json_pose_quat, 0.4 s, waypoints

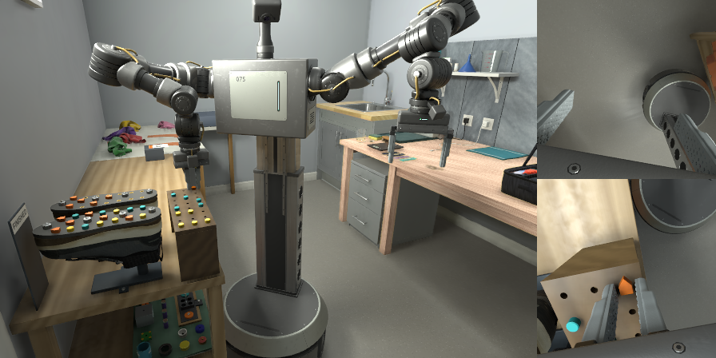R 347 -160 173, 1 0 -100, -65 76 0, 21. L 367 516 327, 0 0 -100, 0 -100 0, 110. Base. Camera 1236 421 569, -89 -31 -34, -33 95 -1
{"right": {"position": [0.347, -0.160, 0.173], "rotation": [0.003, -0.347, 0.938, -0.001], "gripper": 0.021}, "left": {"position": [0.367, 0.516, 0.327], "rotation": [0.000, 1.000, 0.000, 0.000], "gripper": 0.110}, "base": [0.000, 0.000, 0.000]}

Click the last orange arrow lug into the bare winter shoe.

{"right": {"position": [0.347, -0.160, 0.171], "rotation": [0.004, -0.347, 0.938, -0.001], "gripper": 0.000}, "left": {"position": [0.366, 0.516, 0.328]}}
